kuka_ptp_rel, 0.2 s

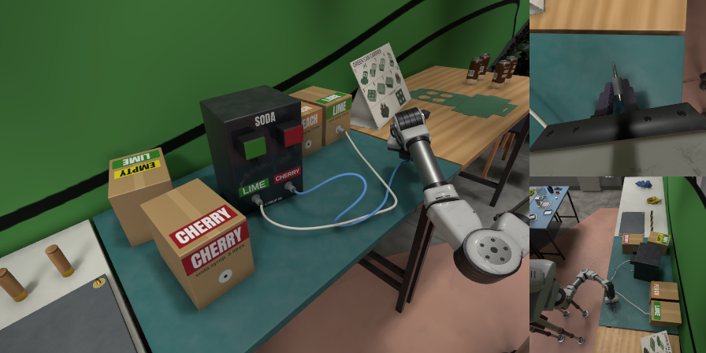R joints -80 67 75 127 80 83 31, 633 -3 46, 14 -60 -79, -97 -23 0, 16. Torso joints 576. Camera 309 875 559, 65 -53 -55, -67 -73 -9

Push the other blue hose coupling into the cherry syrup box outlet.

PTP_REL {A1 0.43, A2 1.24, A3 -1.94, A4 -0.57, A5 -1.89, A6 0.75, A7 -0.34}
GRIP(0.0)
